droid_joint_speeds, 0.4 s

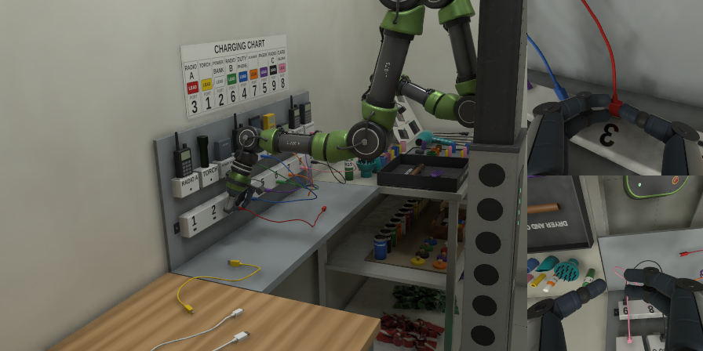R joints 18 -24 135 -34 -86 -108, 336 -358 220, 23 0 -97, 1 100 0, 21, tips 0 -19 130, 12 19 130, -12 18 130. L joints 3 7 86 -20 -75 -88, 579 233 99, 29 -35 -89, 11 94 -33, 9, tips 0 13 128, 12 -14 130, -12 -13 131. Torso joints 816. Base. Camera -281 1555 646, 48 -83 -27, -87 -48 -6

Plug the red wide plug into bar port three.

[0.00, -0.01, 0.01, 0.00, 0.00, 0.00, 0.83, 0.000, 0.000, 0.000, 0.000, 0.000, 0.000, 0.000, 0.000, 0.000, 0.00, -0.01, 0.01, -0.01, 0.01, 0.01, 1.00, 0.000, 0.000, 0.000, 0.000, 0.000, 0.000, 0.000, 0.000, 0.000, 0.000, 0.000, 0.000, 0.000]
